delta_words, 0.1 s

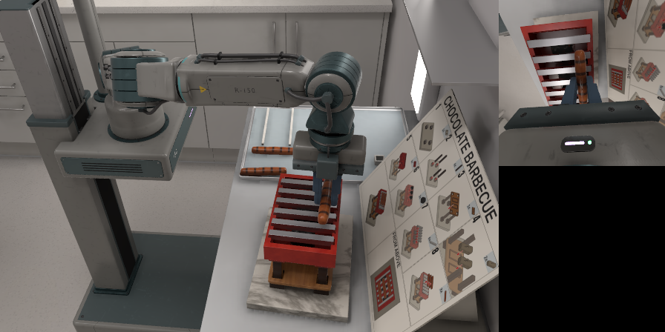R 103 574 608, 0 100 0, 98 0 -20, 17. Base. Camera 1637, -3 63 77, 100 5 0

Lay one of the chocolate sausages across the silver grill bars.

R down 5 away 1 close 17 B500500500
